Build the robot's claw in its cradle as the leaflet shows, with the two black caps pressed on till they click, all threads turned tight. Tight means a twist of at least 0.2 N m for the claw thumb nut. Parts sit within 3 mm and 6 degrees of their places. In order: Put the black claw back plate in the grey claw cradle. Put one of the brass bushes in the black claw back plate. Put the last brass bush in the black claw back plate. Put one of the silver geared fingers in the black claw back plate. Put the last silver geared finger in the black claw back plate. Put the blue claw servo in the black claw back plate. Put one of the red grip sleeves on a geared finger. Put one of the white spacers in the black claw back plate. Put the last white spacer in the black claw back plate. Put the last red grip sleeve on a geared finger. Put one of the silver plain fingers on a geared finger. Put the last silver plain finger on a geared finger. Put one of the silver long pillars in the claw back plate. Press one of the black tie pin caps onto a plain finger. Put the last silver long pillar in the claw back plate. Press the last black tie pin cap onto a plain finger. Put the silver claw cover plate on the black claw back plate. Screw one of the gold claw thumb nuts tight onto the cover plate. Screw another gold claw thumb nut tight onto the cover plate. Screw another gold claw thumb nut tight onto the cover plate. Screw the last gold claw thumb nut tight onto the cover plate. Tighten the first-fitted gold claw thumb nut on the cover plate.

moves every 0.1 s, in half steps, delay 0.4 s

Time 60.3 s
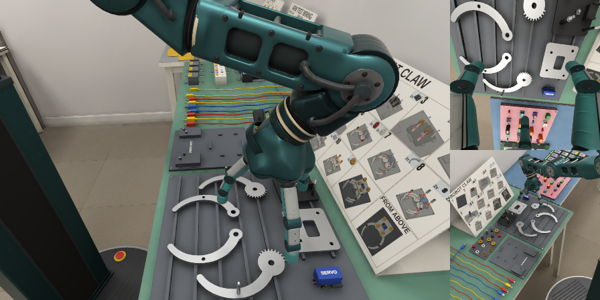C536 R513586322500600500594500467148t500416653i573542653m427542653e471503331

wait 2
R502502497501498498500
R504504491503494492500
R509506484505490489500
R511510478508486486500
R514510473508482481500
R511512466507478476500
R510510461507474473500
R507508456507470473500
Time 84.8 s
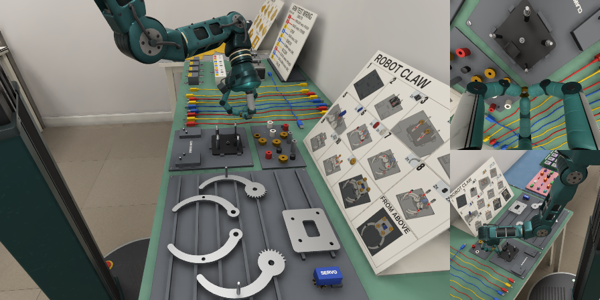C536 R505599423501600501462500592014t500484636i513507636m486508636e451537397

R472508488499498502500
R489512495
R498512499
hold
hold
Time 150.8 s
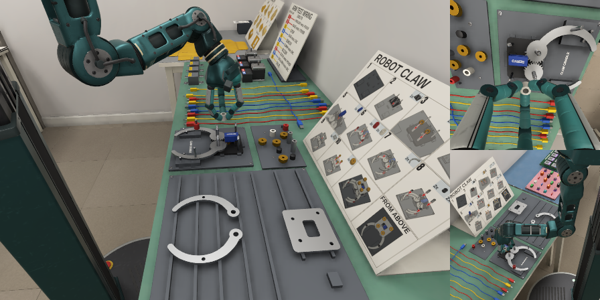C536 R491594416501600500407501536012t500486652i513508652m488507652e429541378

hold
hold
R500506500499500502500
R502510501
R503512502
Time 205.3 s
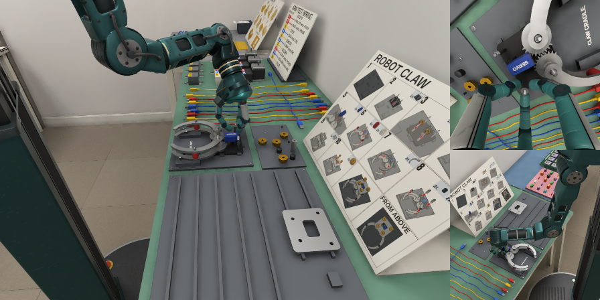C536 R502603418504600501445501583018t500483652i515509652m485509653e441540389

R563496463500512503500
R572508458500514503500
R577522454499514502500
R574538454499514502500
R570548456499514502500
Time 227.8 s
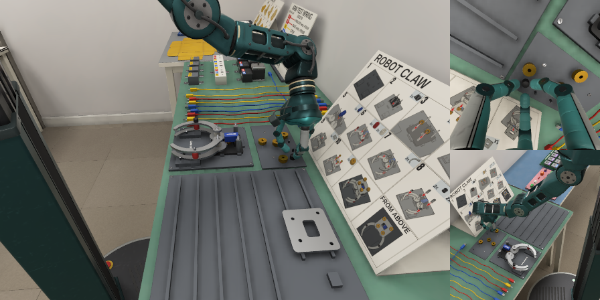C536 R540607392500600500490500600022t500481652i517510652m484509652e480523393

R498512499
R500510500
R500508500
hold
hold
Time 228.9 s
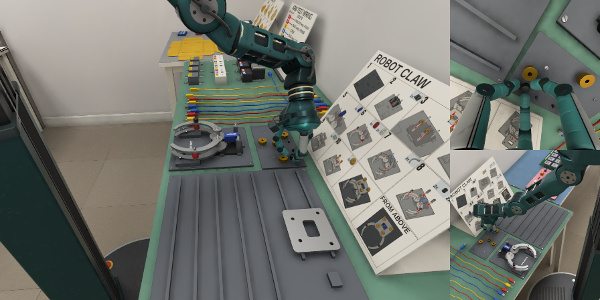C536 R540611391500600500490500599021t500482652i516510652m484509652e483521393

Rt500508496i490494494m510494494
Rt500517490i478487485m522488485
Rt500525483i469482474m531482474
Ri470483476m530483476
Rt500523485
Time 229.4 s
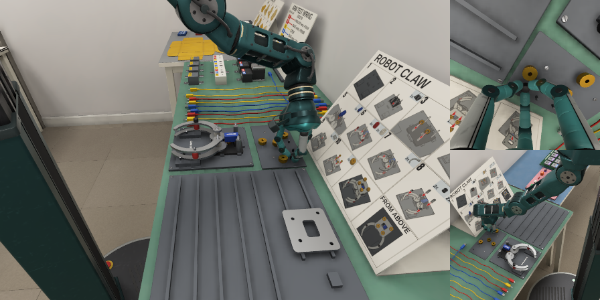C536 R540611391500600500490500599012t500486653i513508653m487507653e483521393

hold
hold
R500484500
R499466502
R487450501
R471440499
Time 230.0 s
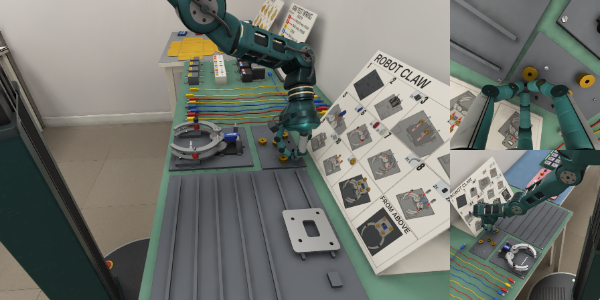C536 R540611391500600500490500599008t500489651i512507652m489506651e483521393

R446444496500498500500
R427456495500496500500
R412478497
R405492496499496502500
R403500495499494502500
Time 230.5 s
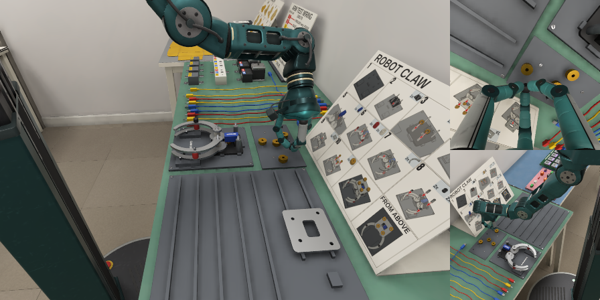C536 R537602391500600500490500600008t500489651i512507652m489506651e474528391

R403502495
R403502495502496501500
R403500495502496501500
R406500495499496502500
R406502495499496502500
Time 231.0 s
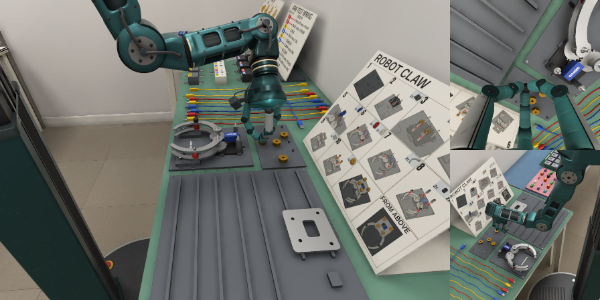C536 R515595391501600500486500599008t500489651i512507652m489506651e450538386

R409502494500496500500
R415500496502496501500
R432500496500496503500t500522486i470483476m529484477
R452504498
R476508500
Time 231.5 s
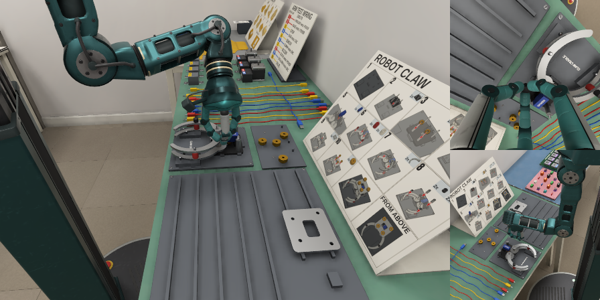C536 R490596389500600500483500599008t500489651i512507652m489506651e428541378

R493510500
Rm529485477
Rm529485477
Rm529485477
R500500500i469483475m529485477
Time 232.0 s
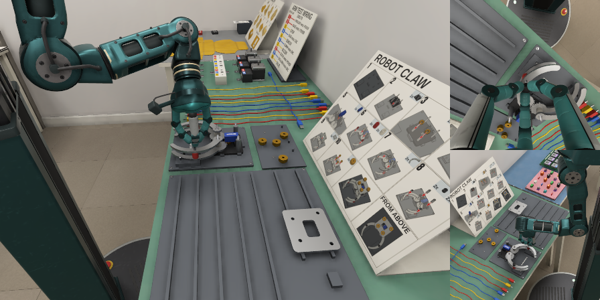C536 R474596389500600500480500598008t500489651i512507652m489506651e416539369

Ri469483475m529485477
R500504500i469483475m529485477
R498508499i469483475m529485477
R500510497i469483475m529485477
R500508497i469483475m529485477
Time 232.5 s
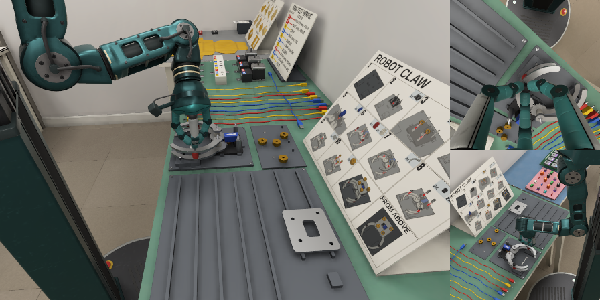C536 R474597389500600500480500598008t500489651i512507652m489506651e416539369

R500508500i469483475m529485477
R500508500i469483475m529485477
Ri469483475m529485478
Ri469483475m529485477
Ri469483475m529485478
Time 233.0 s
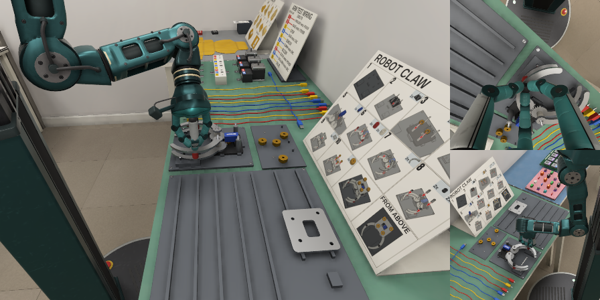C536 R474599388500600500480500598008t500489651i512507652m489506651e416539369

Ri469483475m529485478
Ri469483475m529485478
R500504500i469483475m529485478
R500506500i469483475m529486478
R500506500i469483475m529486478
R500506500i469483475m529486478
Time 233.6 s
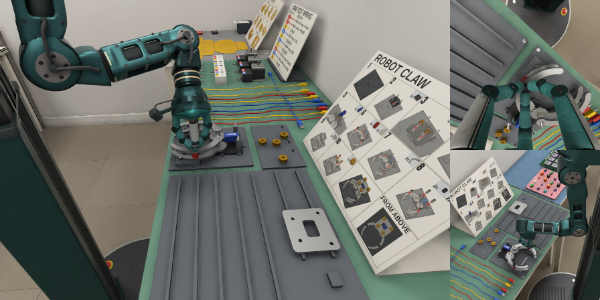C536 R474600388500600500480500598008t500489651i512507652m489506651e416539369

R500508500i469483475m529486478
R500510500i469483475m529486477
Ri469483476m529486478
R498508499500500500500i470483476m530486478
R498504499i470483476m529486478
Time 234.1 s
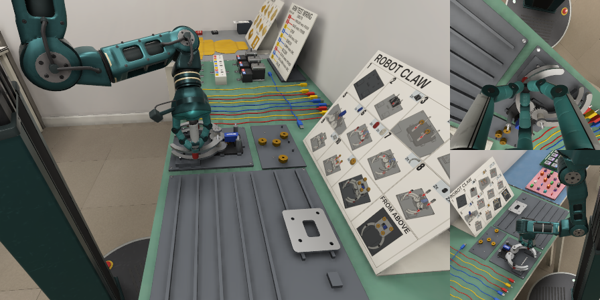C536 R474601388500600500480500598008t500489651i512507651m489506651e416539369

R498500499i470483476m529486478
R498496499i470483476m530486478
R498494499i470483476m530486478
Rm530486477
Ri469483475m530486477
Ri469483475m530486477
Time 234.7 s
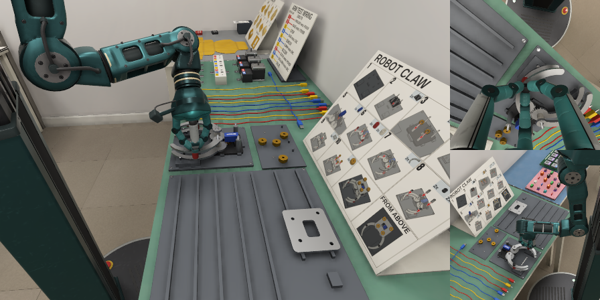C536 R474601389500600500480500598008t500489651i512507651m489506651e416539369

Ri469483475m530486477
Rt500525483i466481470m534484472
R501500498t500528480i463480466m536482468
R500502500t500522486i470484476m530485477
Rt500508496i489494494m511495494
Rt500499500i500500501m499500500
Rt500499500i501500500m499501500
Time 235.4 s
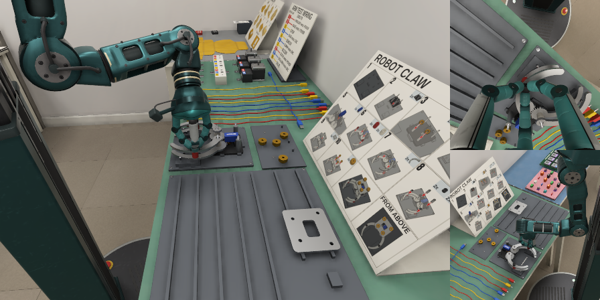C536 R474600389500600500480500598008t500489651i512507651m489506651e416539369

Rt500498500i501501500m499501500
Ri501501499m499501499
hold
hold
R500498500
R500488500
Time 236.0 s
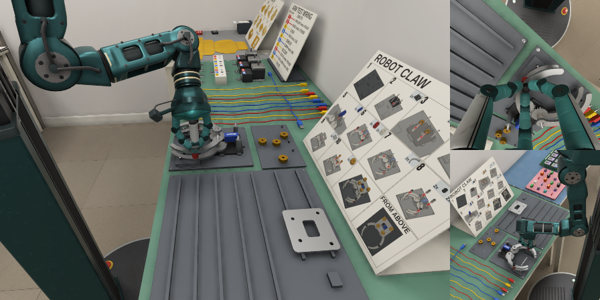C536 R474600389500600500480500598014t500486652i514508652m487508652e416539369

R501476498t500496500i502501500m498501501
R502470497t500490500i507504500m492504501
R507472493500498500500t500484501i512507501m487507501
R519482484500496500500t500482501i516509501m484509501
R531494473500494500500t500481501i517510501m483510501
R541500466500494500500t500482500i517510500m483510500
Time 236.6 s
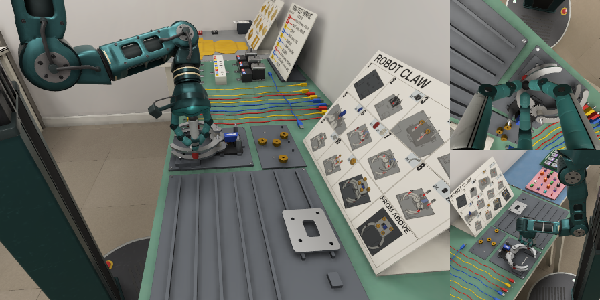C536 R474597388500600500480500598018t500483652i515509651m485509651e416539369

R545500461500492500500t500482500i516509500m484510500
R546500459498492499500t500483500i516509500m484509500
R546500459498492499500t500482500i516509500m484509500
R546500459498492499500t500485500i514508500m486508500
R547500457498492499500
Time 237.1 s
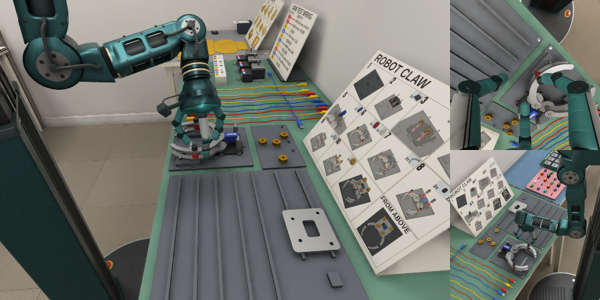C536 R481594382499600501476499597072t500455653i538522653m462522653e416540372

R546500459498492499500
R548500460498492499500
R548500460498492499500
R547500457498492499500
R546500459501492498500
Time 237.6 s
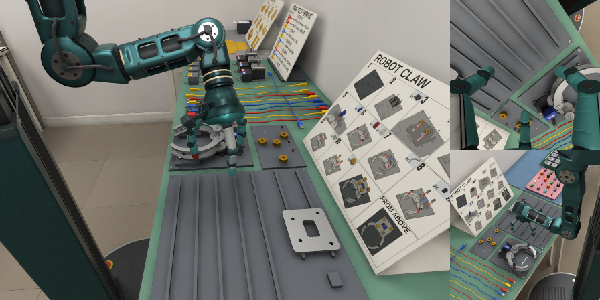C536 R493594371500600500469500595118t500432653i558533653m442533653e422541377

R548498460501492498500
R548498460498492499500
R547500457498492499500
R547500457498492499500
R546500459498492499500
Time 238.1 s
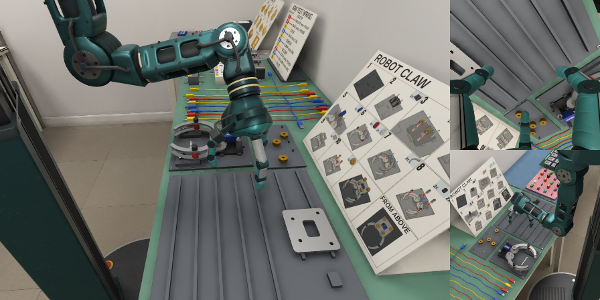C536 R506594360500600501462499592119t500432653i559534653m441534653e432541379

R546500459500492500500
R546500459500492500500
R547498457498492499500
R546498459498492499500
R549498459498492499500
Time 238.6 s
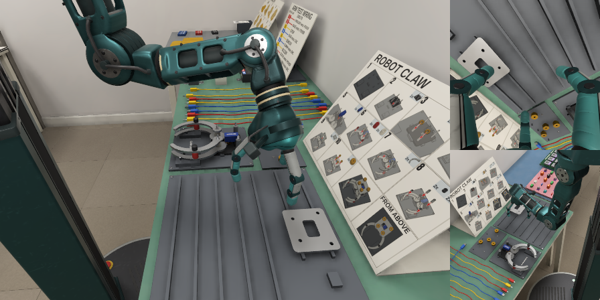C536 R518594349500600500455500589119t500432653i559534653m441534653e444540376

R546500459500492500500
R544500462501494498500
R537502468500494497500
R526514477498496499500
R514528488
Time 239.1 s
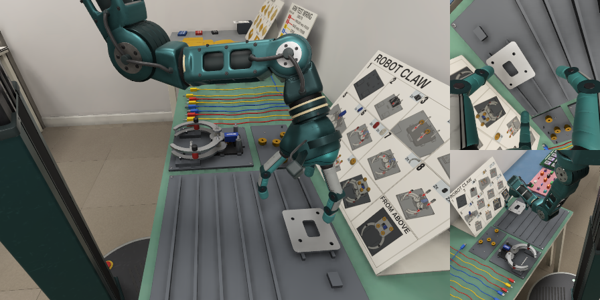C536 R531594338499600500448500585119t500432653i559534653m441534653e457536371

R505542496
R501552498
R500546500
R500534500
R500518500
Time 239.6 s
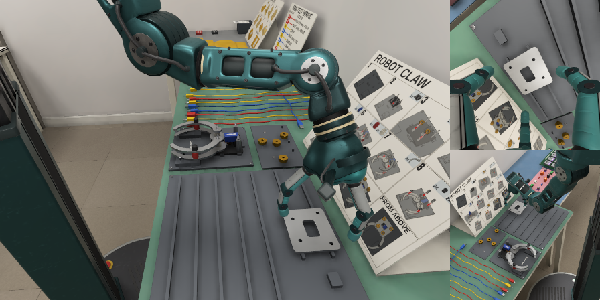C536 R538598331500600500445500584119t500432653i559534653m441534653e466532367

hold
hold
hold
hold
R500504500
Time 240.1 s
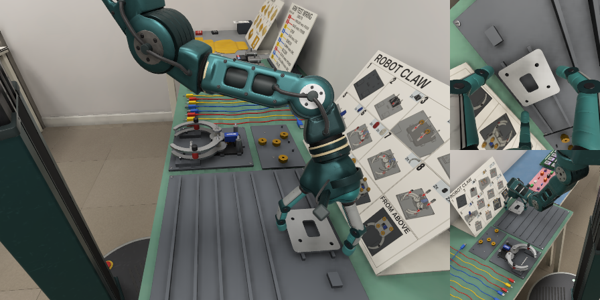C536 R538607331500600500445500584119t500432653i559534653m441534653e468531366

R500510500
R500512500
R502512501
R500512500
R500510500
R500508500
hold
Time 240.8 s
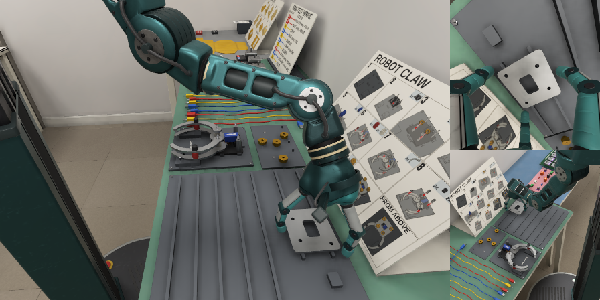C536 R538609331500600500445500584119t500432653i559534653m441534653e469531366

hold
Rt500503500i499500500m501500500
Rt500506500i497498500m503498500
hold
Ri496498500m504498500
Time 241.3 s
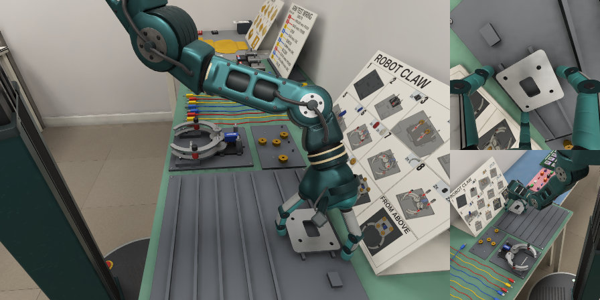C536 R538611331500600500445500584119t500432653i559534653m441534653e470530366

Ri496498500m504498500
Ri501500500
Rt500498500i499499500m501499500
Rt500504500i491495500m508495500
Rt500510500i483490500m515491500
Rt500513500i481489500m519489500
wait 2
R498484503
R494466508m517490499
R487444525
R478432545
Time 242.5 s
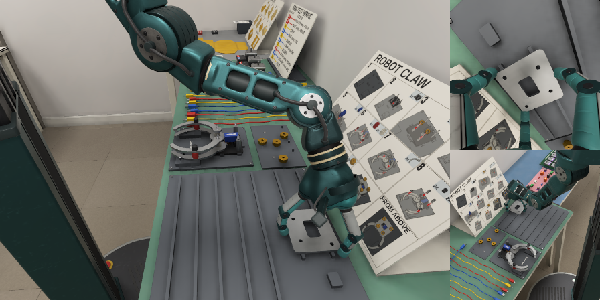C536 R538611331500600500445500584107t500438653i554531653m447531653e470530366

R466438566
R457452582
R452474589
R452490589
R455500588
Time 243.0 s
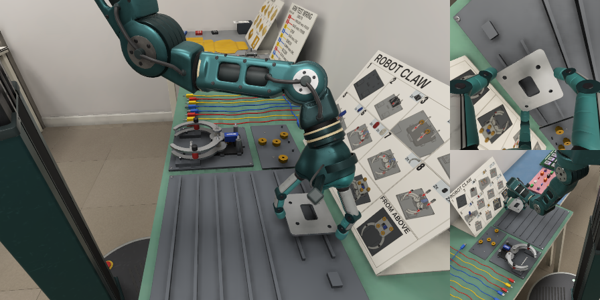C536 R536601336500600500445500584107t500438653i554531653m447530653e463534369

R454500590502498501500
R454502590
R452502589
R452500589
R454500590
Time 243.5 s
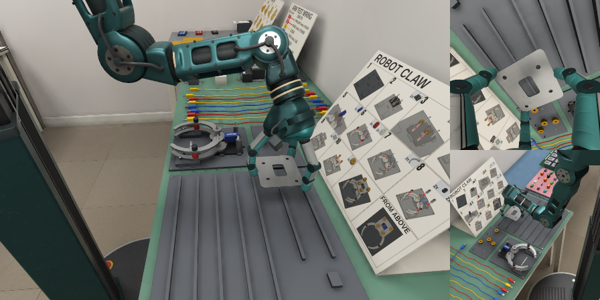C536 R524594359501600499445501584107t500438653i554531653m447530653e448539378

R454500590
R454500590
R456500587
R457502585
R464506572
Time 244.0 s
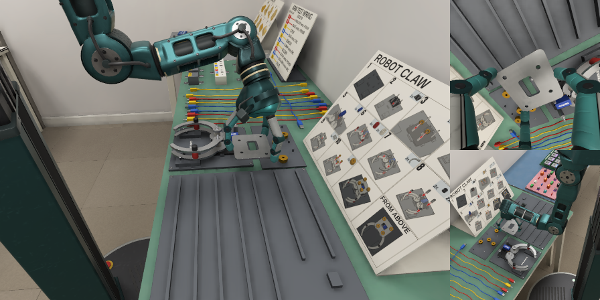C536 R512594382501600499444501583107t500438653i554531653m447530653e438541381

R472512556
R484516533
R492516514
R498510503
R500504500
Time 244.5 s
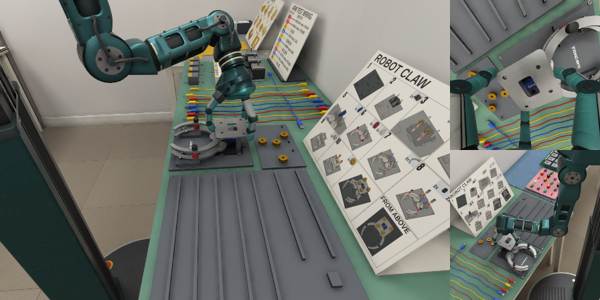C536 R500595404501600499444501583107t500438653i554531653m447530653e435541383

hold
hold
hold
R500500500
R500502500
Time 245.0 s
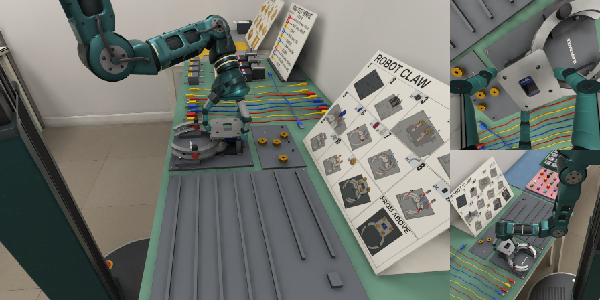C536 R498598409500600500444500583107t500438653i554531653m447530653e436541383

R500504500
R500506500
R500506500
R500506500
R500506500t500512500i482488500
R500508500i482488500
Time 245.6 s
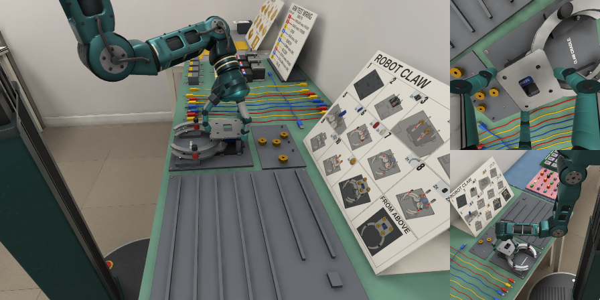C536 R498599409500600500444500583107t500438653i554531653m447530653e436541383

R500508500i482488500
R500508500i483488499
Ri483488499
R500502500i483488499
Ri483488499
